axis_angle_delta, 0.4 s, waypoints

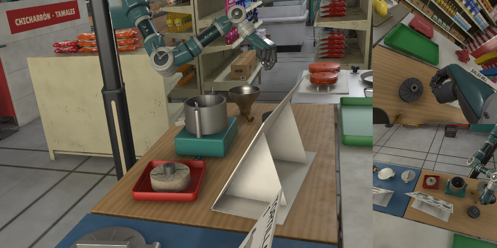R 552 -416 235, 2 -1 -100, 77 -64 2, 0, tips 17 50 117, 24 55 123, 5 50 120, -10 42 56, -22 41 51. Base. Camera 202 -1844 588, 2 93 -36, 99 -5 -9

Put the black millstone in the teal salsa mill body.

position: 2.5 0.4 -2.5; rotation: 0.24 0.74 0.63 1.1; thumb: 0.3 2.1 -1.1; index: -0.3 -1.4 -0.6; middle: 0.0 -0.9 -0.4; ring: 0.0 0.0 0.5; little: 0.1 -0.2 0.5
base: 0.0 0.0 0.0
